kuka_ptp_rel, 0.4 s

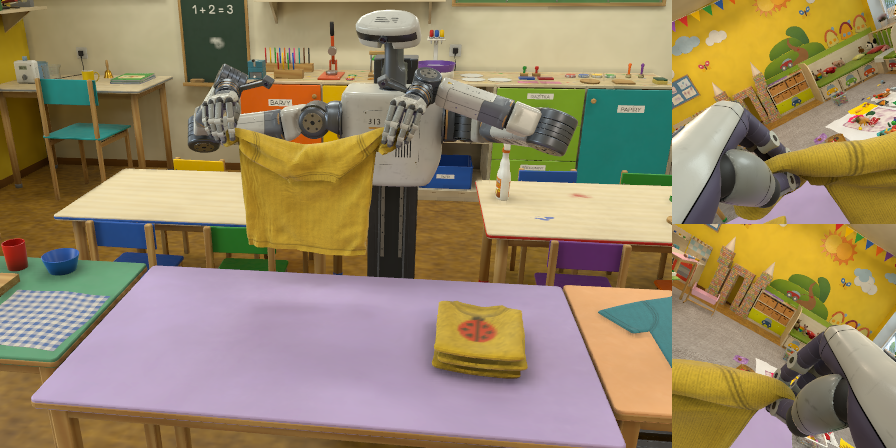R joints 2 80 36 129 71 -62 39, 488 -359 387, 56 17 -81, 82 0 57, 0, tips 17 38 124, 23 53 126, 2 48 126, -12 47 122, -28 49 109. L joints 97 32 -66 132 41 -92 87, 488 10 388, 53 -31 -79, -82 7 -57, 0, tips 14 -39 125, 20 -51 126, 5 -50 126, -12 -46 122, -28 -49 110. Torso joints 579. Camera 1933 89 752, -92 -13 -37, -13 99 -1

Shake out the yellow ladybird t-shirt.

R: PTP_REL {A1 -2.29, A2 -7.76, A3 4.54, A4 4.51, A5 0.49, A6 -8.56, A7 -3.05}
L: PTP_REL {A1 -2.17, A2 -0.59, A3 -0.86, A4 4.86, A5 1.37, A6 -4.10, A7 4.31}
